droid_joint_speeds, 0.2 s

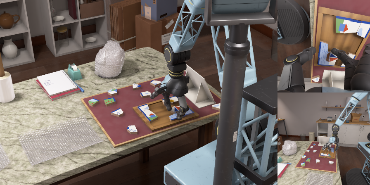R joints 9 16 -1 136 1 27 -8, 499 -79 820, 3 0 -100, 100 -6 3, 49, tips 0 -37 176, 30 125 157, 0 36 178, -30 122 159. Torso joints 371. Base. Camera -690 913 1878, 70 -48 -53, -57 -82 -2

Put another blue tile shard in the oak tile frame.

[-0.21, 0.03, -0.11, -0.16, 0.02, 0.12, 0.53, 0.65, 0.000, 0.000, 0.000, 0.000, 0.000, 0.000, 0.000, 0.000, 0.000, 0.000, 0.000, 0.000, 0.000, 0.000, 0.000, 0.00]
